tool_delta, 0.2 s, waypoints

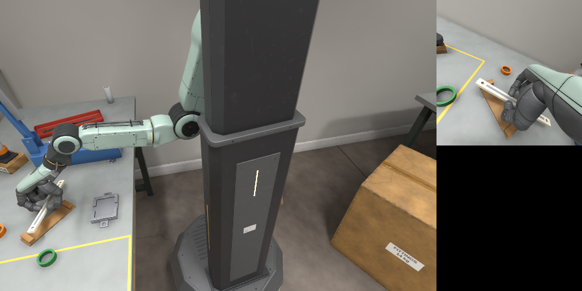R -539 669 485, 2 98 -21, -100 0 -9, 5, tips 23 38 128, 24 70 131, 8 54 76, -13 52 68. Base. Camera 1508, 0 65 76, 100 0 0

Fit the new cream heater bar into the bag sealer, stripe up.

R502500492500500500495t501510496i502491496m500499500r500500500 B500500500
